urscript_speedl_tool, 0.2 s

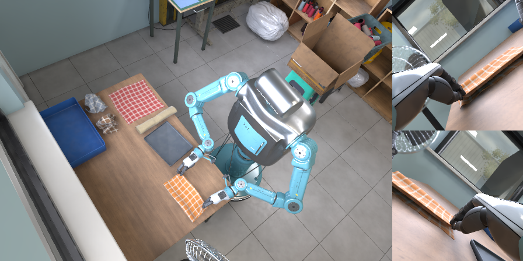R 115 1477 540, -44 79 -44, -64 -61 -47, 0, tips 12 43 124, 21 46 124, 4 50 125. L 246 1477 365, -55 78 -30, 63 62 47, 0, tips 9 -41 124, 21 -42 123, 9 -52 128. Base. Camera 1505, 12 87 48, 99 -13 0

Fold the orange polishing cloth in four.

speedl(in_tool([-0.001, -0.001, -0.003, 0.00, 0.00, 0.00]), a=5) # right
rq_move(255) # right
set_thumb([0.000, 0.000, 0.000]) # right
set_index([0.000, 0.000, 0.000]) # right
set_middle([0.000, 0.000, 0.000]) # right
speedl(in_tool([0.002, 0.005, 0.000, 0.00, 0.00, 0.00]), a=5) # left
rq_move(255) # left
set_thumb([0.000, 0.000, 0.000]) # left
set_index([0.000, 0.000, 0.000]) # left
set_middle([0.000, 0.000, 0.000]) # left
set_base([0.000, 0.000, 0.00])
